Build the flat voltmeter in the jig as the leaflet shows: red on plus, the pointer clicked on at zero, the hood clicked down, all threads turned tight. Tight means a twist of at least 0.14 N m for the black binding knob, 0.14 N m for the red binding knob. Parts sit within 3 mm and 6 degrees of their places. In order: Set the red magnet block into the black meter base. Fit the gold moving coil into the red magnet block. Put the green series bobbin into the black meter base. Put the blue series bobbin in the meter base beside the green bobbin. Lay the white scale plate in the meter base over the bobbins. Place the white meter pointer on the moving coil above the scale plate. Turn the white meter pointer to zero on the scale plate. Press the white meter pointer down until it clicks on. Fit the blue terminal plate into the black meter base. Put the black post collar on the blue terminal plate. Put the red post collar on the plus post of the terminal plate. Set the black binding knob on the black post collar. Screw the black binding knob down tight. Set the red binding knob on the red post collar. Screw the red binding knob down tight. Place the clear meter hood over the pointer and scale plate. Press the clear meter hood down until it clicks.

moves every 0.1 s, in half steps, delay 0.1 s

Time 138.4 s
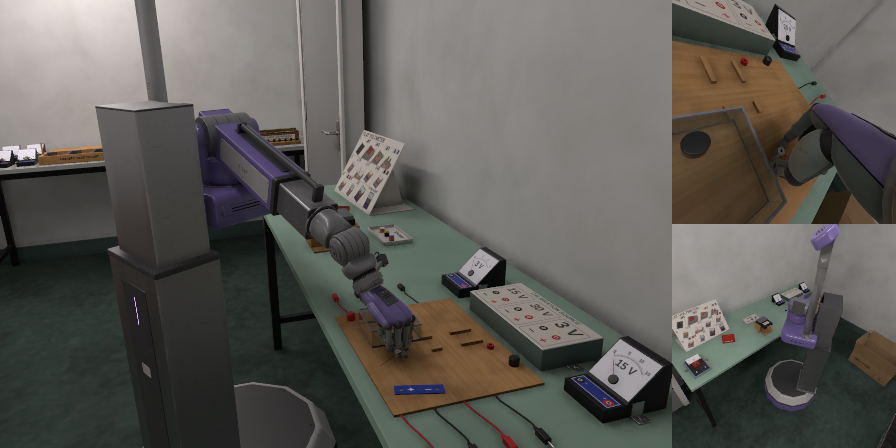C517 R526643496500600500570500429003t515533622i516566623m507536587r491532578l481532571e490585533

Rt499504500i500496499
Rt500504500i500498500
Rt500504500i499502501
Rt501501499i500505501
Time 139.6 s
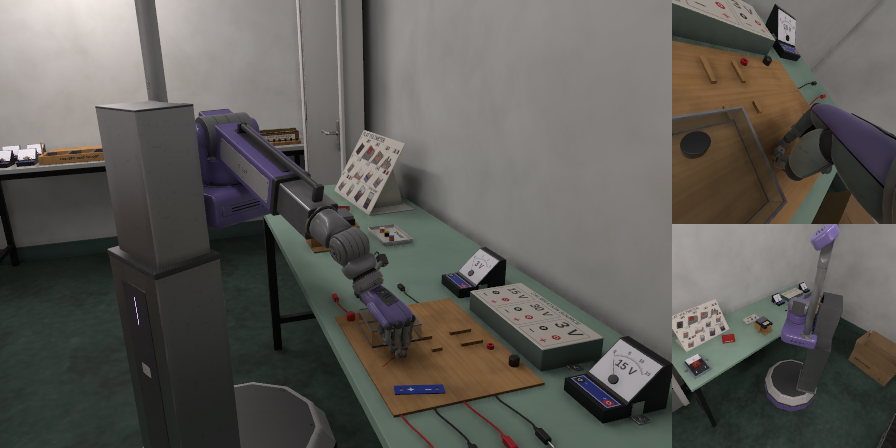C517 R526642496500600500570500429000t516540622i516563622m506534582r491530572l483531563e490585533

R500474500m500499496r500499496l500500498
R499476503m500499496r500500496
R499482503m500499496
R501490502m500499496r500500497
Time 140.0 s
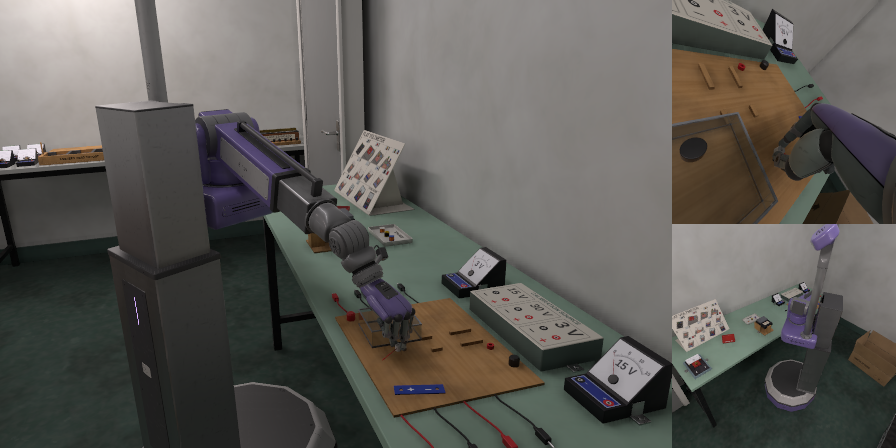C517 R525638496500600500570500429000t516540621i516564622m506534578r492529569l483531560e490581533

R501494502
hold
hold
hold
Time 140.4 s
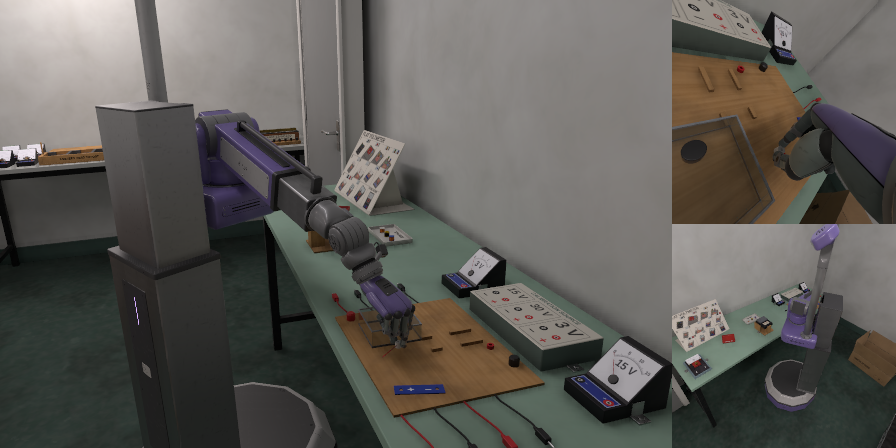C517 R526637496500600500570500429000t515541621i516564622m506533575r492529568l483531560e490580533

R504488505500496500500
R509474511500490500500
R516456526500480500500
R521444543500472500500
R527442575500462500500
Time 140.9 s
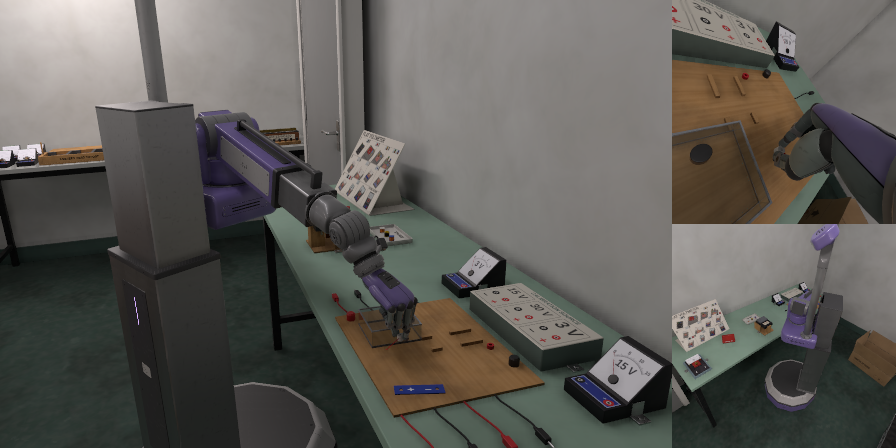C517 R528631499500600500577500436000t515541621i516564622m506533575r492529568l483531560e490574535

R530452605500458500500
R532462626500454500500
R533472632502454499500
R539478636502454499500
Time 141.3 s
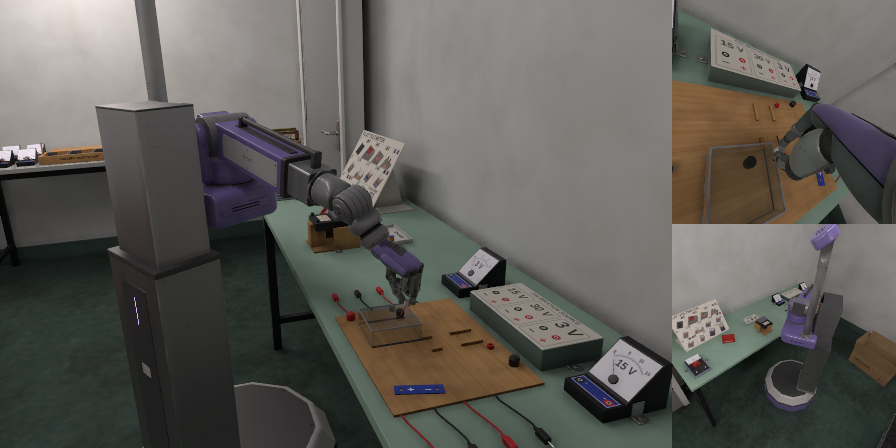C517 R534622520500600499592500461000t515541621i516564622m506533575r492529568l483531560e492567549

R544484636502456499500
R548484636502456499500
R551486633502456499500
R554486631502458499500
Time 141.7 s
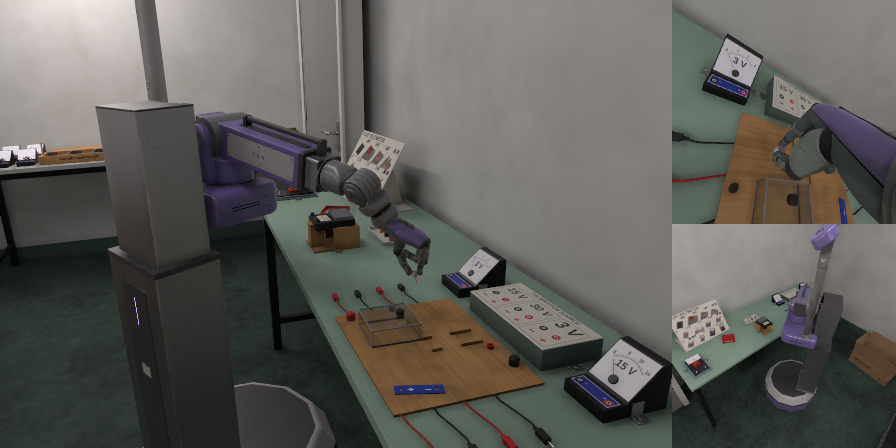C517 R543618548500600499600500492000t515541621i516564622m506533575r492529568l483531560e498564565

R554486631503460501500
R553484634503462501500
R552486635502464499500
R547492634502466499500
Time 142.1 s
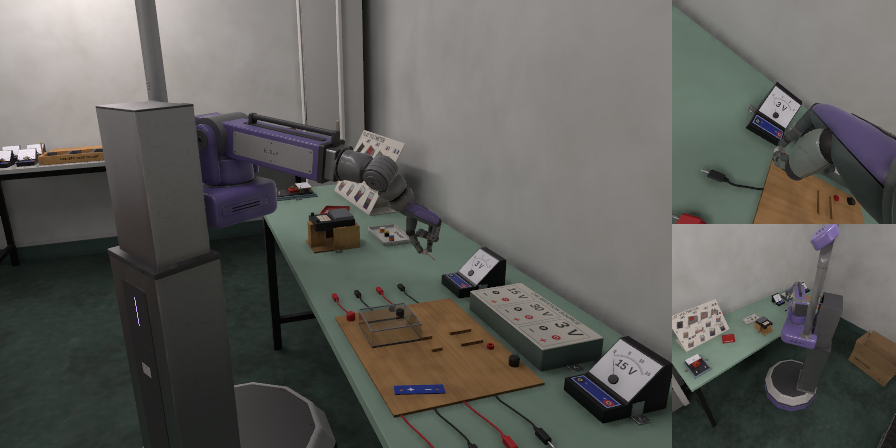C517 R554615575499600499598501520000t515541621i516564622m506533575r492529568l483531560e507561581

R542496637502468499500
R535498638502470499500
R531500642502472499500
R524500642502476499500
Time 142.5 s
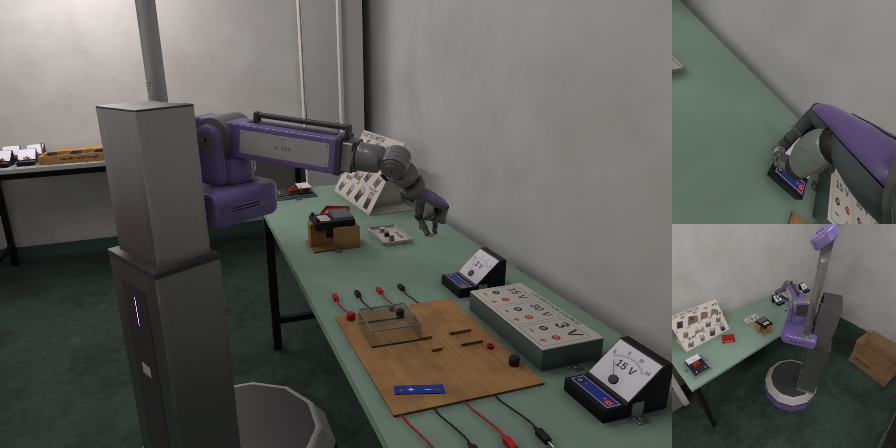C517 R562614603500600499591501541000t515541621i516564622m506533575r492529568l483531560e515561599

R518500643502478499500
R510500640503478501500
R502502642503478501500
R496500642504478498500
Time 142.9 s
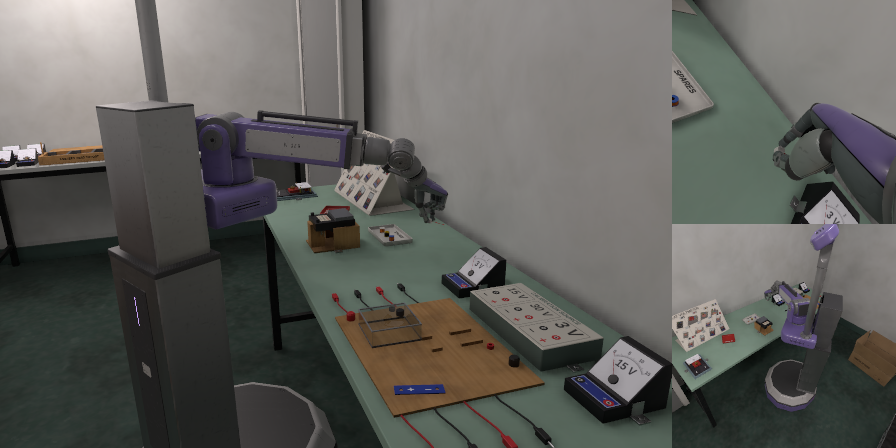C517 R565614632500600499583501555000t515541621i516564622m506533575r492529568l483531560e520561619

R490500643504480498500
R484500641502480499500
R477502640503480501500
R470500638503482501500
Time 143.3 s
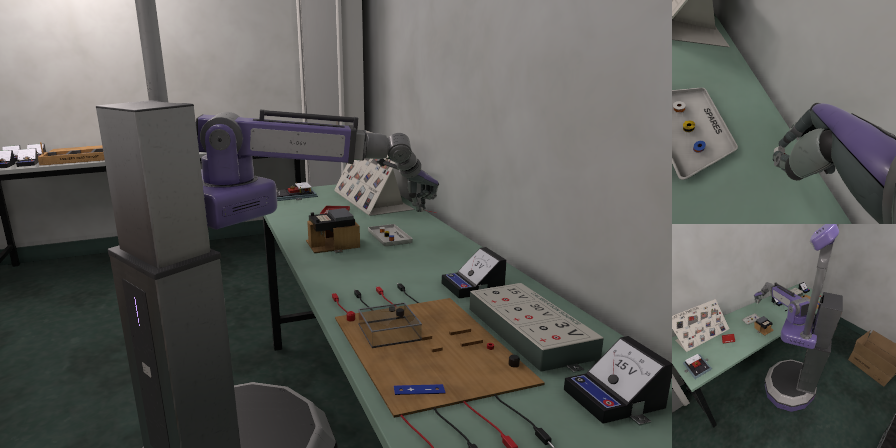C517 R563614661500600499574501567000t515541621i516564622m506533575r492529568l483531560e519561640

R461500638503482501500
R454500637502480499500
R448500633502480499500
R441500627503482501500
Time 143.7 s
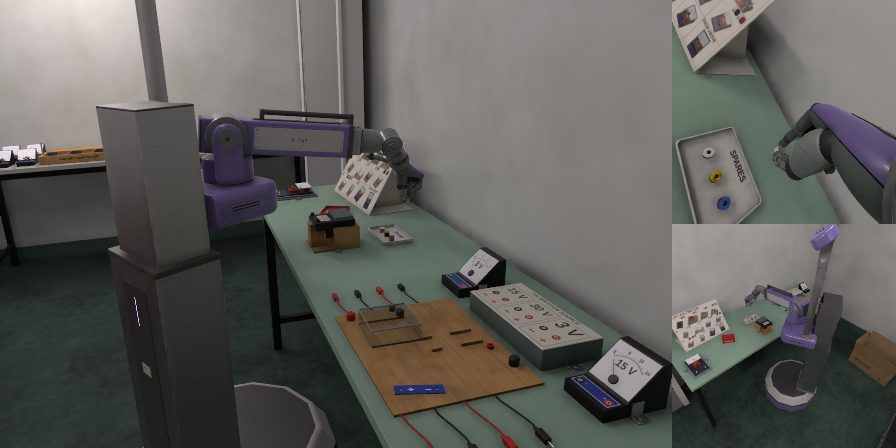C517 R554614689500600499564500577000t515541621i516564622m506533575r492529568l483531560e514561660

R436500625503480501500
R428500622503480501500
R422500620503480501500
R417500614503478501500
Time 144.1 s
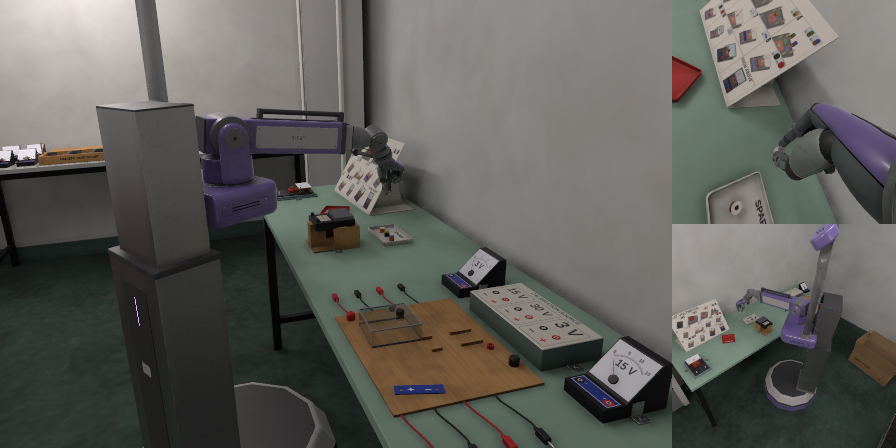C517 R540614714500600499553500585000t515541621i516564622m506533575r492529568l483531560e506561679

R415500613500478500500
R412500612500476500500
R411500610503474501500
R410500608503472501500
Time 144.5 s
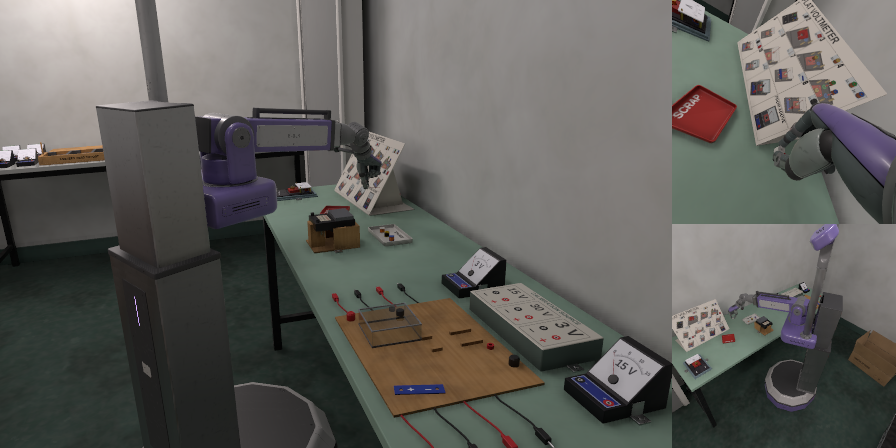C517 R523614737501600499538501592000t515541621i516564622m506533575r492529568l483531560e495561696

R409500611503470501500
R411500610501466502500
R413498609501464502500
R412498612503464501500
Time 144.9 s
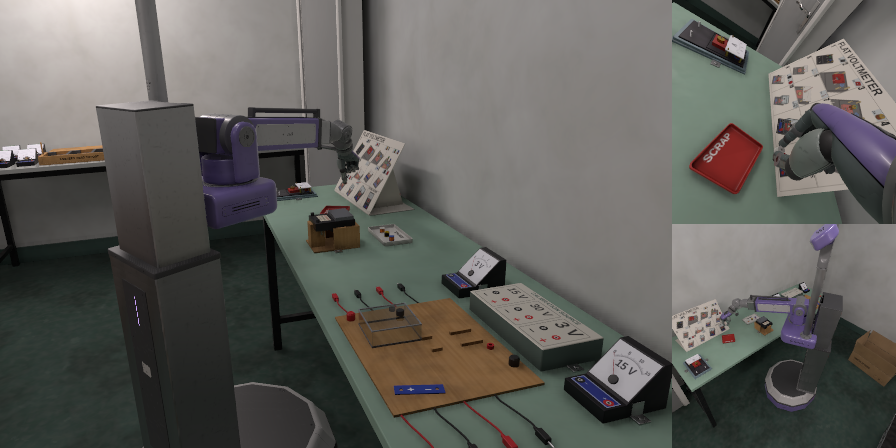C517 R504615760501600499516501599000t515541621i516564622m506533575r492529568l483531560e487561715

R414498611503464503500
R415500613502460504500
R417502612501458502500
R417510614503456501500
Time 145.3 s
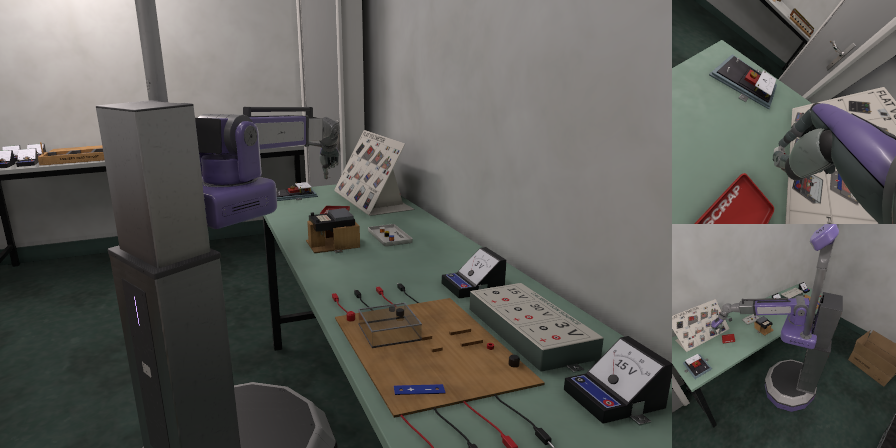C517 R486614783500600499489501599000t515541621i516564622m506533575r492529568l483531560e480562737

R420518615503456501500
R424530613501456502500
R425538612501454502500
R430542608501456502500
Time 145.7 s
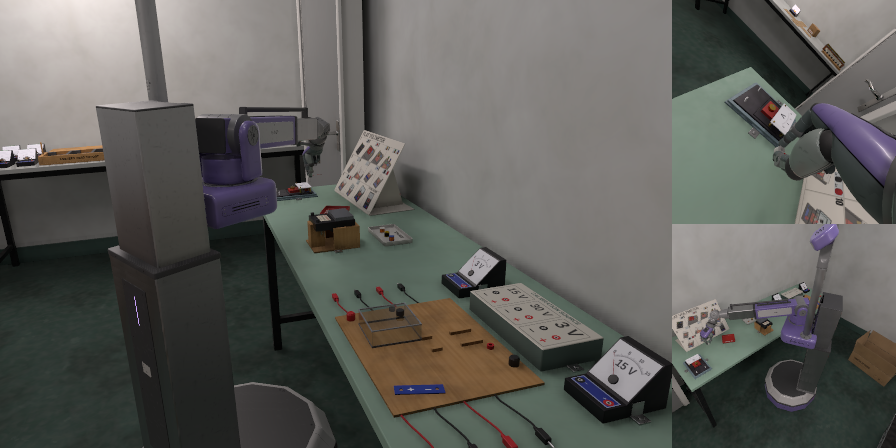C517 R470619806501600499459501591000t515541621i516564622m506533575r492529568l483531560e475567763

R435544604503458501500
R446540590503464501500
R458532572501470502500
R470522551501480502500
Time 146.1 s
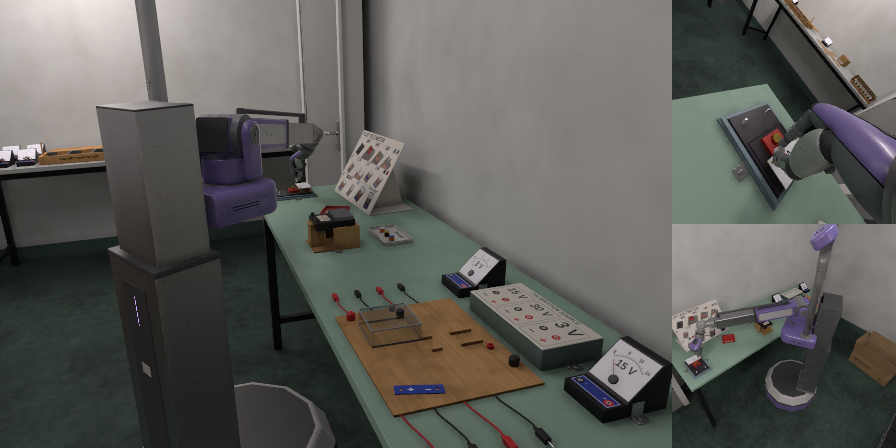C517 R457628826501600500435501576000t515541621i516564622m506533575r492529568l483531560e471574786

R479514531501486502500
R491506513
hold
hold
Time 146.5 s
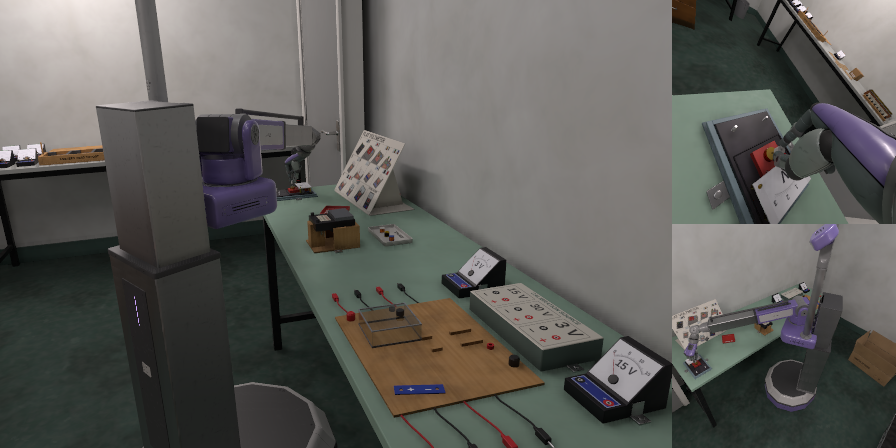C517 R454631833500600500429500570000t515541621i516564622m506533575r492529568l483531560e470576792

hold
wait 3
R500496496
hold
R500496496
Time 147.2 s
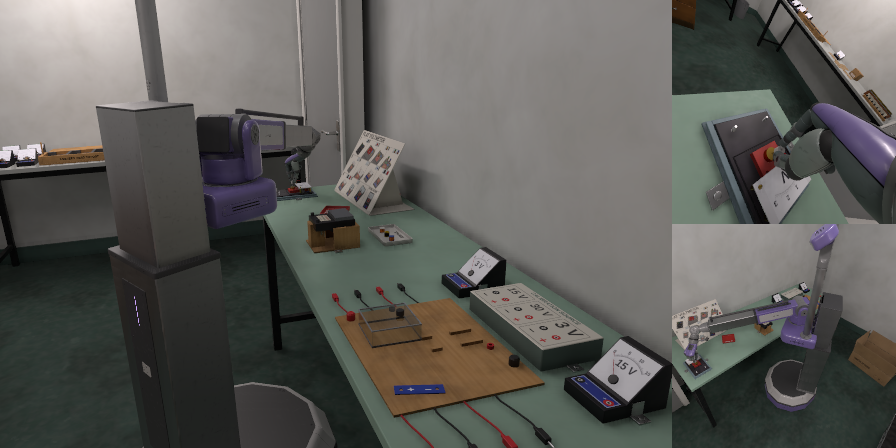C517 R454631832500600500429500570000t515541621i516564622m506533575r492529568l483531560e470576791

hold
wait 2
R500500496500504500500
R500500496502508499500
R498502496501508497500
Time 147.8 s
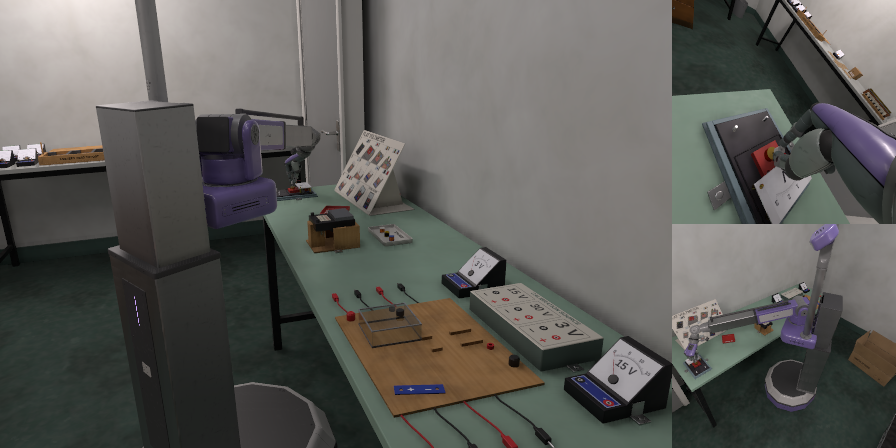C517 R454631832500600500431500572000t515541621i516564622m506533575r492529568l483531560e469577790

R499502498499508498500
R499504498500504500500
R501504497
R501504497
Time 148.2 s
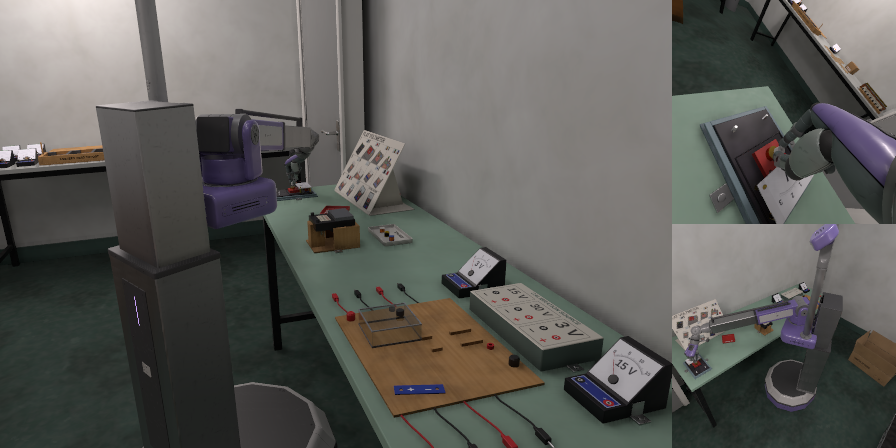C517 R454632832500600500433500574000t515541621i516564622m506533575r492529568l483531560e468578790

R501504497
R499504498
R499504498
R499496498
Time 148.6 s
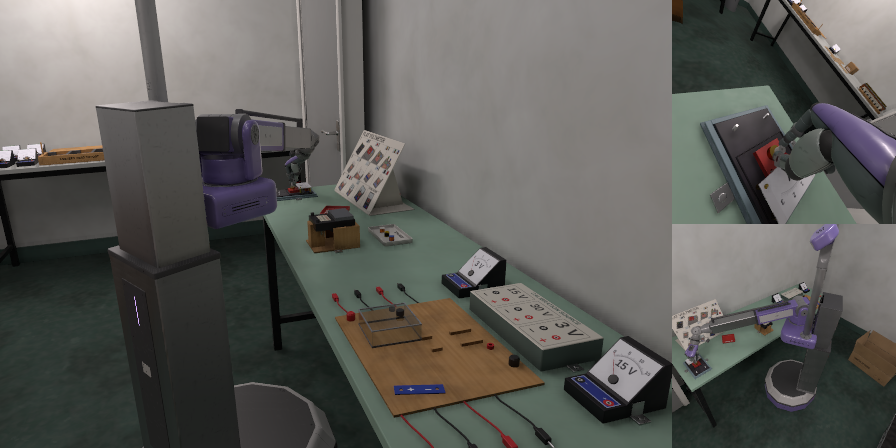C517 R454633832500600500433500574000t515541621i516564622m506533575r492529568l483531560e468578790

R501496497
hold
hold
hold
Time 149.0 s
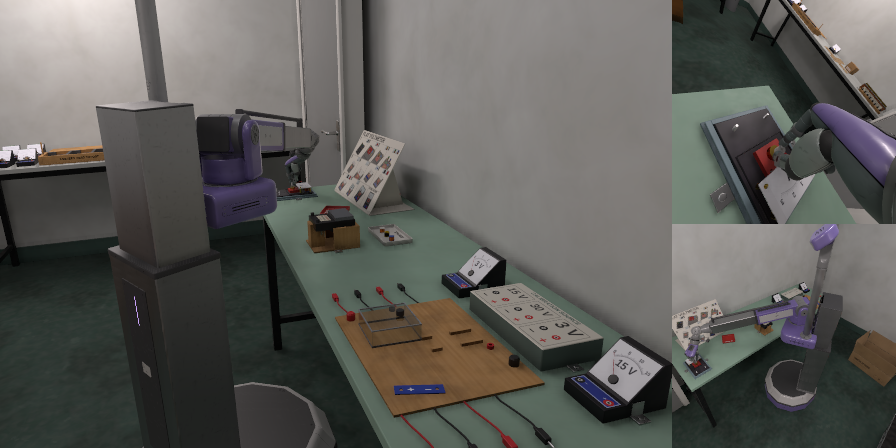C517 R454633832500600500433500574000t515541621i516564622m506533575r492529568l483531560e468578790

hold
R499496498
R499494498
R499492498
R501490497
